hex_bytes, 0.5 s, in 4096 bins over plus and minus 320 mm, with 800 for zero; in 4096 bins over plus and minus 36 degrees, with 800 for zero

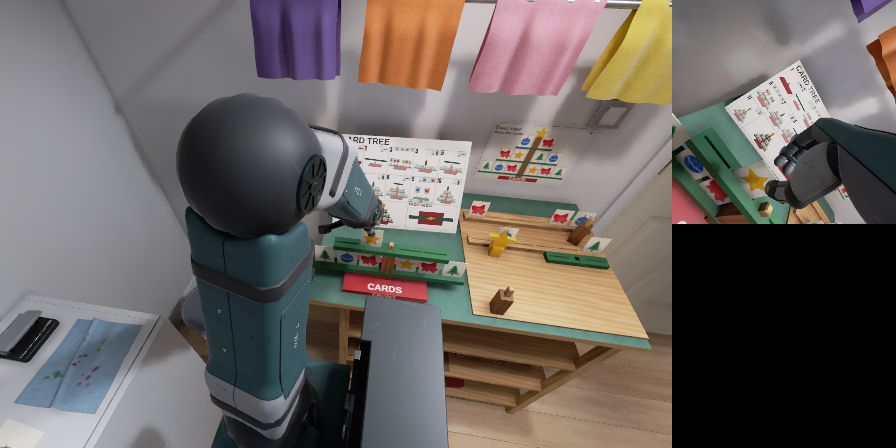R 92 586 536, 28 96 7, 10 -10 99, 20, tips 15 29 124, 21 64 125, 4 64 126. Base. Head -80 47. Camera 1650, 0 73 68, 100 0 0

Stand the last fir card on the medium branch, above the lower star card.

9059CE84E85694E820CCF800800800800800800800800800800800800800800
